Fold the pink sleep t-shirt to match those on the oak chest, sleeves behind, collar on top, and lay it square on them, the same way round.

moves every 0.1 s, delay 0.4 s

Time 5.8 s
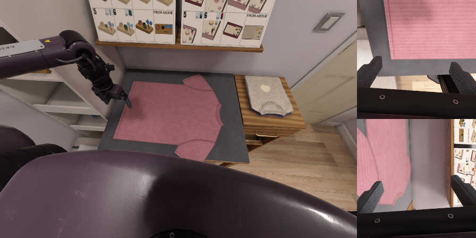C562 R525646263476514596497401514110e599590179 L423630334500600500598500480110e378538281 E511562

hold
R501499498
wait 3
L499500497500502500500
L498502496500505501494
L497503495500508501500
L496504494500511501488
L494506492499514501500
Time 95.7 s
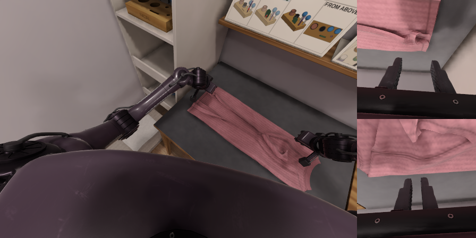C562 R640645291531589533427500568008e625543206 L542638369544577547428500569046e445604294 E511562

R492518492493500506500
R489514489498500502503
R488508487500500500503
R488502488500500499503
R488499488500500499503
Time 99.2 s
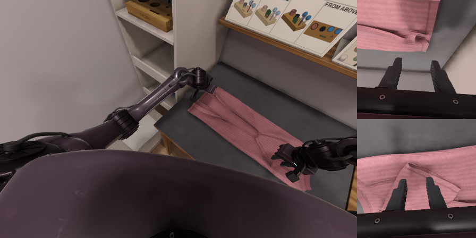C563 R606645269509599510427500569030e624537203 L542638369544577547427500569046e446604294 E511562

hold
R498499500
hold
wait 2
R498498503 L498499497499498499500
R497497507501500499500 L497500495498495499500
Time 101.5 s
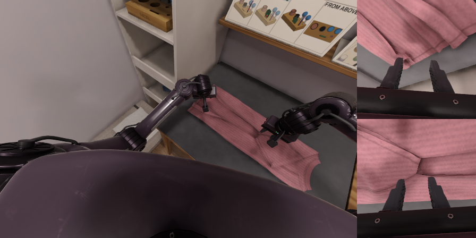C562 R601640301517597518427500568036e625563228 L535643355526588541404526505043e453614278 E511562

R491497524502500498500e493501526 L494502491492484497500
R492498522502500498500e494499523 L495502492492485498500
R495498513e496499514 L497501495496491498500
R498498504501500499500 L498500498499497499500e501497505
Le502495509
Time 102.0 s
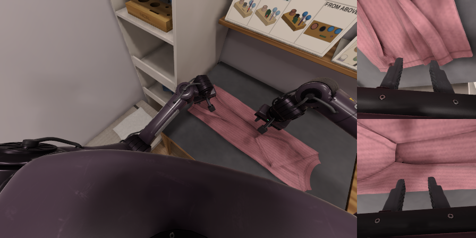C563 R597639316521595522427500569037e623565241 L533645350521592533409530471043e458616272 E511562

hold
Le502495510
Le502493514
R497499502 L498499499499498500500
R494499511501500499500e496498513 L496501496495492498500
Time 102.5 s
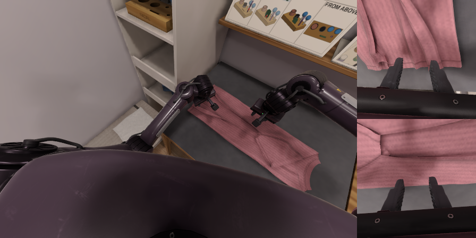C563 R596638321523594524427500568039e622565245 L532646348519594530414530459043e459615273 E511562

R493498517502500498500e494496518 L496501494494489497500e510498499
R495498511 L498500496496493498500e507494508
L499499499e503492514
Le501491516
Le499490518
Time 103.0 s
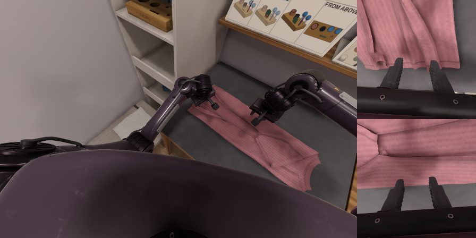C563 R595638324523594525427500568039e620564249 L531646347518595527418530451043e461614275 E511562

R499499499 Le498489520
Le495488522
Le492486524
Le489484525
Le487483525
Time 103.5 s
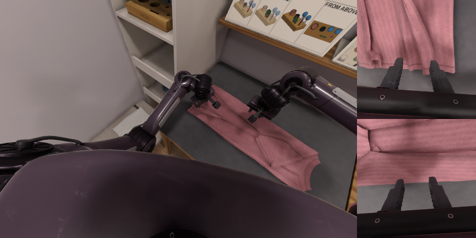C563 R594638326524594525427500569039e620564249 L531646347518595526420530448043e462611280 E511562

Le486481525
Le486480524
Le487478523
L499498499500500500500e489477522
Le490475521
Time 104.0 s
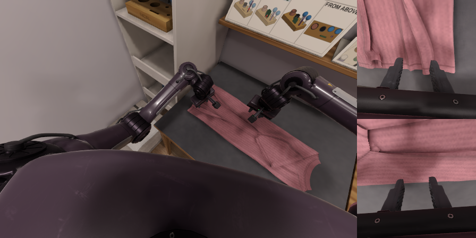C563 R594638326524594525427500568039e620564249 L531646347518595526420530448043e456603292 E511562

Le491474520
L499499499e493472519
Le495472517
Le497471515
Le499470514
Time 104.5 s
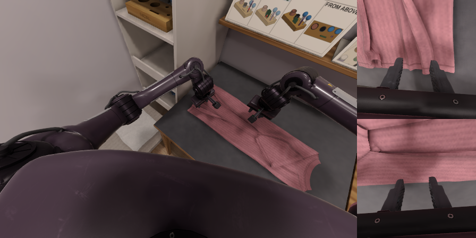C563 R594638326524594525427500568039e620564249 L531646347518595526420529448043e448589306 E511562

Le501470512
Le503468511
Le505468509
R497499504500500500503 L498499498498497499500e505474506
R493499514501500499500e494497516 L497500496495491498500e504485503
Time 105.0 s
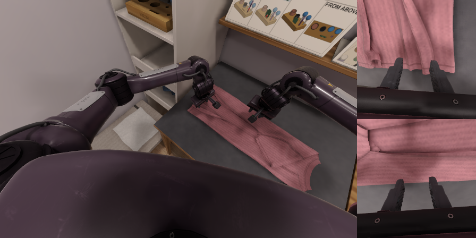C563 R594638326524594525427500568039e620564249 L531646347518595526420529448043e446573314 E511562

R490498521502500498500e491494522 L495501494493486497500e501497501
R489498523502500498500e489495523 L495502495492484496500
R488498523502500498500e487498523 L496501496493483496500
R489499522502500498500 L495501496495483496500
R489500522502500498500 L496501496497483497500
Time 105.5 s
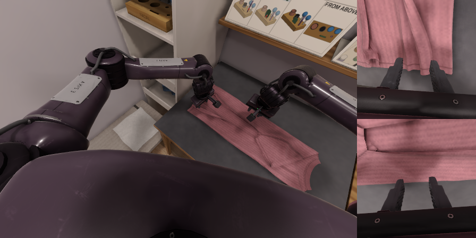C563 R592638330525593526427500568041e618562255 L530646346517596523426528439043e447562318 E511562

R489500522502500499500 L496501496497483497500
R488500522502500499500 L496500497497483496500
R488501522502500498500 L494501498497482497500
R488502522502500498500 L494501498497482497500
R488502523502500498500 L495501498497483496500
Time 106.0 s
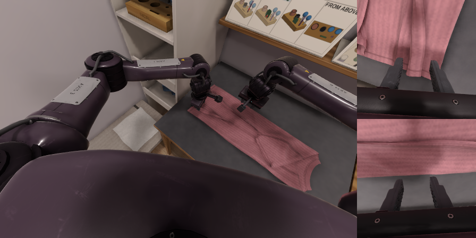C563 R587639343528592529427500568042e611563266 L529648344517597519452525416043e445566316 E511562

R488502522502500498500 L495501498497483496500
R487502522502500499500 L495500499497483497500
R487503522502500499500 L494500499497483497500
R487503521502499498500 L494500499497482496500
R487504521502500498500 L494501500497482496500
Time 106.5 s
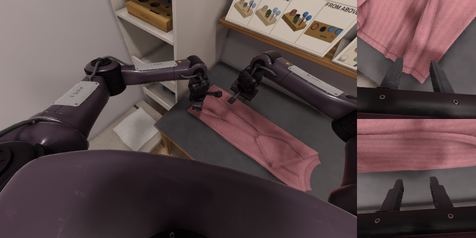C563 R581640356531590532427500569042e602564275 L526649343518597519484522404043e442570315 E511562

R487504521502500498500 L495501500497483497500
R487505521502500498500 L495500500497483497500
R487505521502500499500 L495500500497483496500
R486505521502500499500 L494500501497483496500
R486505521503500498500 L495499502497483497500
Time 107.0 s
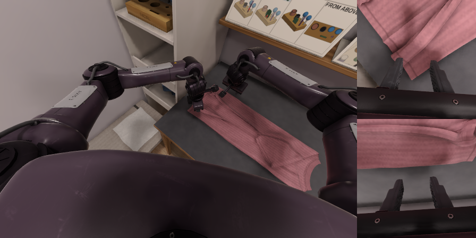C563 R575642367533588534427500569042e593565282 L524649343518597519515516403043e440573314 E511562

R486506520 L495500502496483497500
R486507519502500499500 L496500502497483496500
R487506518502500499500 L495500502497484497500
R488504515502499499500 L496499502498487498500e500500500
R491502512502499499500 L497499502498490498500e500499501
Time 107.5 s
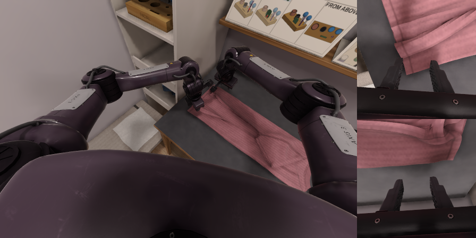C563 R568646381536586537427500569042e574566290 L521650344518597519550508414043e438576313 E511562

R493501507 L498499501499492498500
R496501502501500499500 L498499500499495499500
hold
R500499497 L500500499
hold
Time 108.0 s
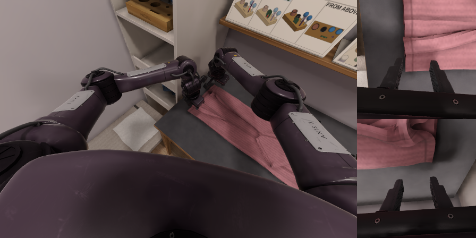C563 R562649390537584540427500568042e556567293 L520649346518597518571500429043e436577312 E511562

hold
R501502495 L501503498
R502506495e497506498 L502508497
R502509494e496507498 L503511497501499500500
R504511494500501500503e497508498 L504513497501499500503
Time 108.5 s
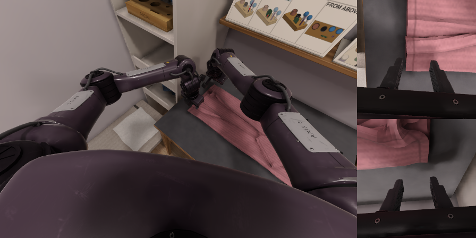C563 R561650392538584540427500568042e553568293 L519650346518597518573500431043e436577312 E511562

R503511495e495509497 L504514496
R504512493e493507498 L504514496
R502509494e495506498 L503512497
R502506495 L502508498
R501502495500500501500 L501504498
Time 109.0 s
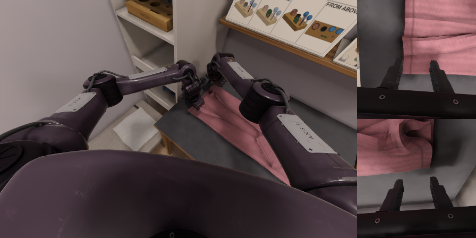C563 R562655391538584539427500569042e553572292 L521655345518597519573500432043e438580311 E511562

R500500495
L500499499
hold
L500499499
hold
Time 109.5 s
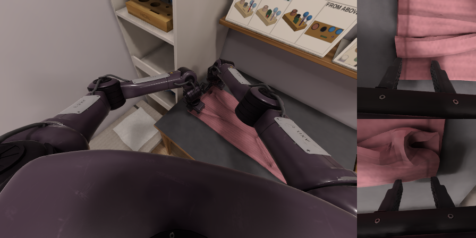C563 R563660390537584539427500569045e552573291 L522661344518597519573500432046e439582310 E511562

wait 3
R500498496 L500501499
R500499496 L500502499
R500500495 L500503499
R501500495 L500503499
L500502498
R500499496 L500502498
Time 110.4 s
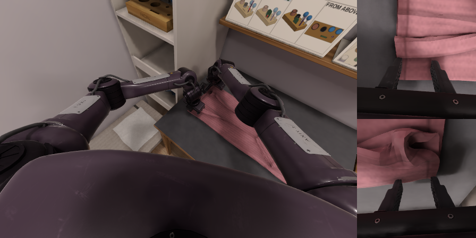C563 R563660390537584539427500569045e552573291 L522661345518597519573500432046e439582310 E511562

R500499496 L500502499
R500500495 L499503499
L499503499
R500499496 L499504499
R500499496
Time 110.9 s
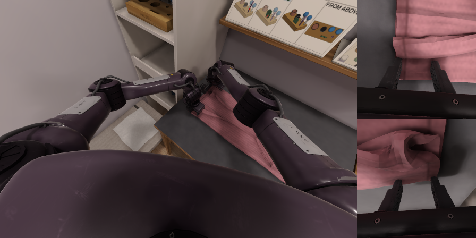C563 R563661390537584539427500569045e550574291 L522663345518597519573500432046e439583310 E511562

R500500496 L499503499
R501500497
L499502499
R501499496
hold
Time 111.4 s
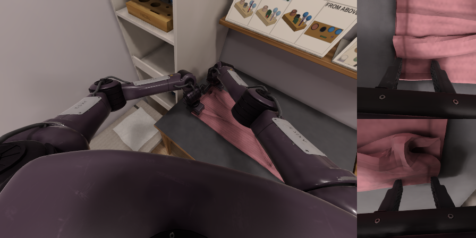C563 R563662390537584539427500569045e550574291 L522663345518596520573500432046e440583310 E511562

R500498496
hold
hold
R500499496
R500500496
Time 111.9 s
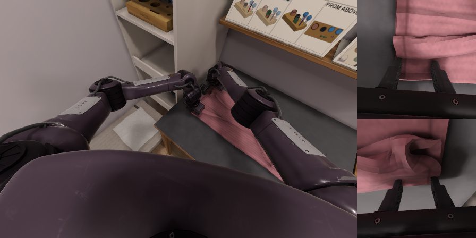C563 R563662390537584539427500569045e549574291 L522663345518596519573500432046e440583310 E511562

R501500496
R501500496
hold
R500501496
hold
hold
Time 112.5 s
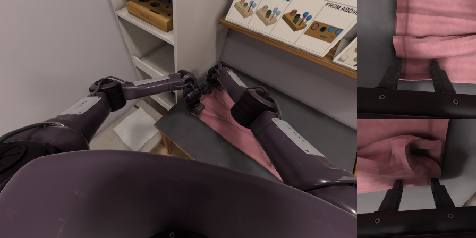C563 R563663390537584539427500569045e549575291 L522663345518596519573500432046e440583310 E511562

hold
R501501496500500500495 L500502499500500500494
L500502498
R502501495500500501493 L501502498500500500493
R502501494500500501504 L501502497499500500504
R503501494 L502502497499500500493
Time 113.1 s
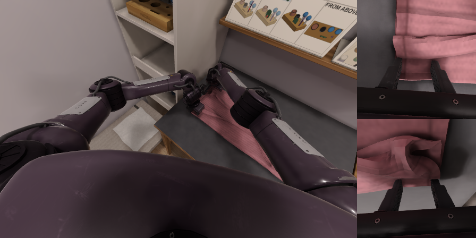C563 R563663391538584539427500569045e549575291 L522663345518596519573500432046e440583310 E511562

R502501494500499500493 L502502497
R503501494 L502502496
R503501494 L503502496500500500504
R504501493500500501504 L503502495500500500504
R504501492 L502502496500500500504
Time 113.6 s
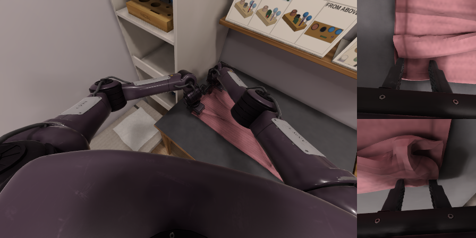C563 R564663390537584539428500569039e550575291 L523663345518596520573500432039e440583310 E511562

R503500493500500500493 L503503497
L503503497
R504501494 L503503496
R504501494 L501502497499500500493
R504501493 L502502496
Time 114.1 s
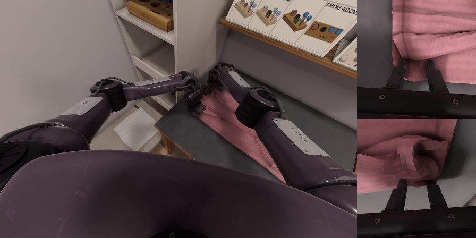C563 R564663389537584540427500568032e554575291 L524663344518596520573501432033e441583310 E511562

R503501494500500501493 L502503497500500500493
hold
R502501495500500500493 L501503497500500500495
R502501495 L502503497
R501501496500500501496 L501503497499500501497
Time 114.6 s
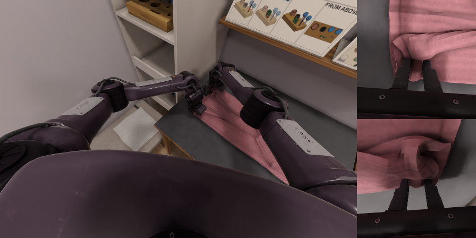C563 R566663388538584540427500568019e558575291 L525663343518596519573500432015e441583310 E511562

R501502496
R500502497499500501497 L500503498500500500497
hold
R500501496500500500500
L500502498499501500504
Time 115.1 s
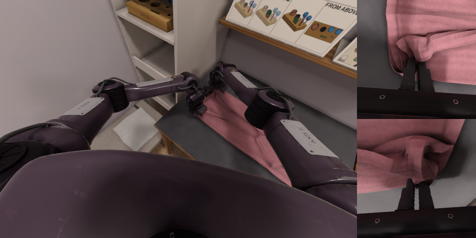C563 R566663388537584540427500569006e560576291 L525663342517597520573501432005e442584310 E511562

hold
R500501496500500500504
hold
hold
hold
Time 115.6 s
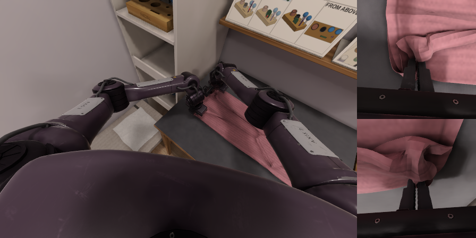C563 R566663387537584540427500569003e560575291 L525663342518596519573500432004e442584310 E511562

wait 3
R500500497
R500499496 L500501498
R501497496 L500498498
R501495496 L501496497
R502491495 L502493497
R502488494 L502489496
R504486493 L503486496
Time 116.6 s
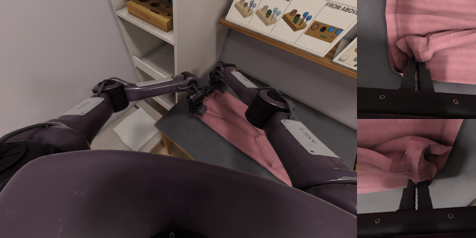C563 R566663387538584540427500569004e561575290 L525663342518596519573500432004e442583310 E511562

R504485493 L504485496
R505482493 L505483494
R506480491 L506481492
R507478489 L507479491e509487506
R508477489 L509477491e510481508
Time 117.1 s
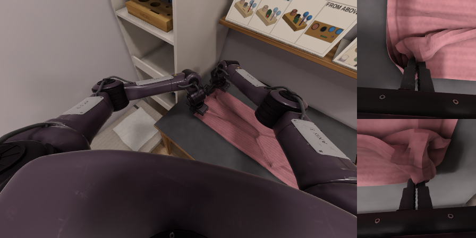C563 R567658385537584540427500569004e568574290 L526659341518596519573500431004e442582310 E511562

R509477489 L509477490e511479508
R509478488 L509478489e511478508
R509479488 L509479490e511479507
R509479488 L510479490e512481505
R510480487 L510480489e513480504
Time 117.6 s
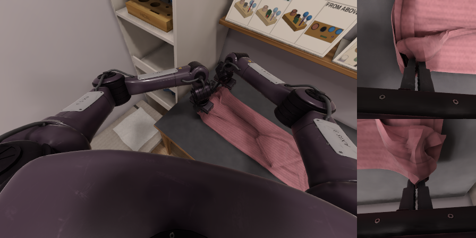C563 R571648381537584540427500569004e579570287 L530649337518596519573500432004e445577313 E511562

R510481486 L509481488e513477504
R510481487 L510481488e513477503
R510482487 L511482488e513477502
R510483487 L511483488e513478501
R510484487 L510484488e512480500
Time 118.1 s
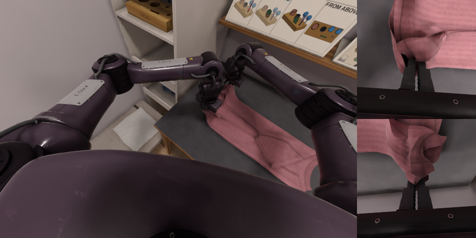C563 R577635374537584540427500569004e592566282 L536636331518597519573500432004e452563316 E511562

R509486488 L509486489e511482499
R507489490 L507489491e510482499
R504492493 L505492494e509485499
R503494494e503494499 L503494495e506490499
Le503494499
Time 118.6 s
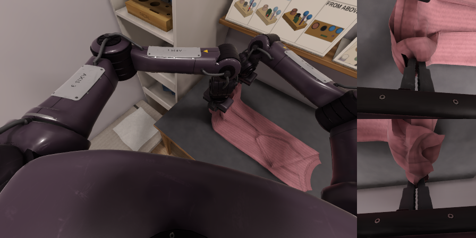C563 R583626368537584540427500569004e599562278 L542627325518597519573500432004e458550317 E511562

hold
hold
hold
hold
hold
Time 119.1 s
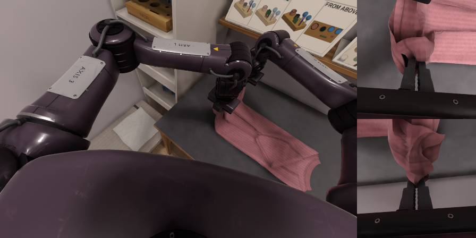C563 R585623365537584540427500569004e601560277 L545624323518597519573500432004e461545316 E511562

R499499498 L498500499
L497500499
hold
hold
L499499499
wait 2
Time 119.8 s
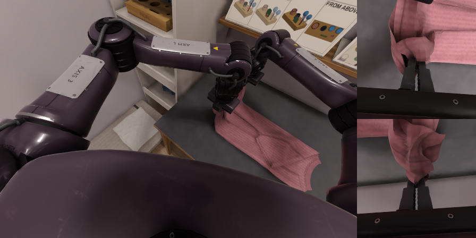C563 R585623365537584540427500569004e601560277 L544624323518597519573500432004e460545316 E511562

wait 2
B497495500
B492487500
R500498497 B486478500
B481470500
B476463500
B473456500
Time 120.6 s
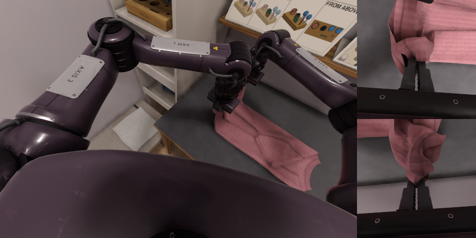C563 R586623365538584539427500569004e603560275 L545624322518597519573500432004e462545315 E511562

B470451500
B467448501
B465445501
B464444500
B465445500
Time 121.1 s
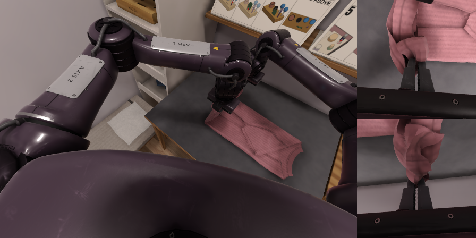C563 R585623365537584540427500569004e602560276 L545624322518597519573500431004e461545316 E511562

B466447500
B469450500
B472455500
B475461501
B479467501
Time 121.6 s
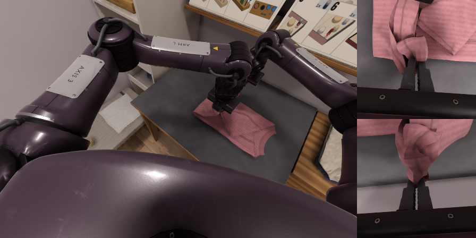C562 R585623365537584540427500569004e601560277 L544624323518597519573500431004e460545317 E511562

B485475500
L498499500 B490484500
B495493500
hold
hold
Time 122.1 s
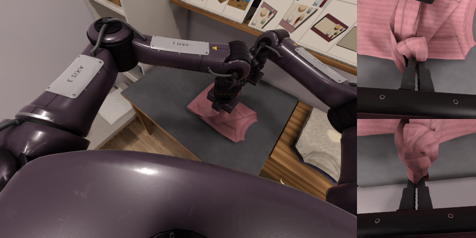C562 R585623366537584540427500569004e599560279 L544624323518597519573500432004e458545318 E511562

hold
hold
hold
hold
hold
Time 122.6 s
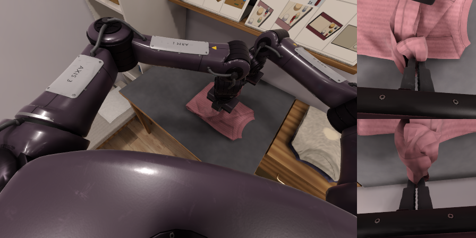C563 R585623365538584540427500569004e601560276 L544624323518597519573500432004e460545316 E511562

hold
hold
hold
R501500497 L501501498
R502503496e502497499 L502503497e506496498
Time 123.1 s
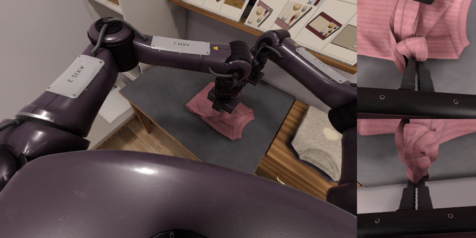C563 R585623365537584540427500569004e601560277 L544624323518597519573500432004e460545316 E511562

R504506495e503496498 L503505495e506494498
R505507494e504498497 L504507494e507497498
R505510493 L505510493
R507512492 L506513493
R508515492 L507515493
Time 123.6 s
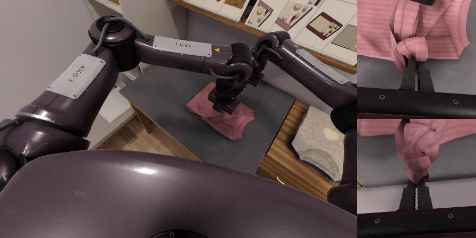C563 R586624364537584540427500569004e602560276 L545625322518597519573500432004e461544316 E511562

R508517492 L507517492
R507518491 L506519492
R506519492 L507519492
R506520492 L507519493
R506519493 L505520493
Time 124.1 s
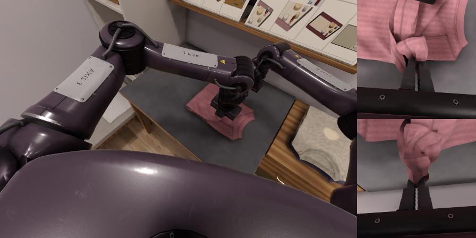C563 R590631361537584540427500569004e605561273 L549632319518597519573500432004e466546315 E511562

R505518493 L505519493
R505517494 L505517494
R504516494 L504517495
R504516494 L504516494
R504514495 L503514496
